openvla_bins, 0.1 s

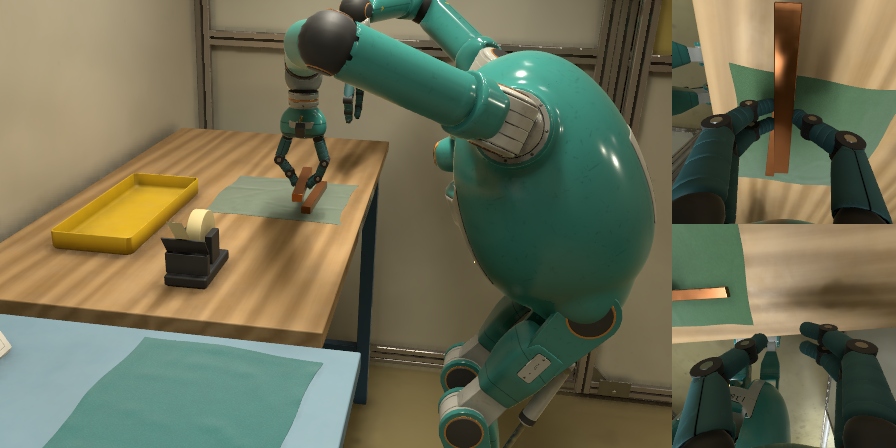R 35 -258 1665, -4 93 35, 19 -34 92, 34, tips 0 -27 145, 12 25 146, -12 25 146. L -67 -90 1424, -3 94 35, -100 -6 7, 14, tips 0 15 145, 12 -16 146, -12 -16 146. Base. Camera 1364, 3 -93 -36

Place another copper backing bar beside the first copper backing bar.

128 128 128 128 128 128 70 128 128 128 128 128 128 128 128 128 122 125 148 128 133 130 0 128 128 128 128 128 128 128 128 128 128 128 128
